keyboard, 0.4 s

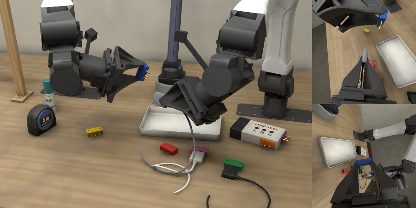R -52 377 883, 91 35 20, 37 -92 -7, 39. L 11 411 797, -69 68 24, 60 36 72, 10. Camera 554, -1 47 88, 100 2 0

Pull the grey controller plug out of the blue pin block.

R> a1 f7 s7 k2 e2 j4 x5 L> d8 r8 w7 i2 e2 j1 x5
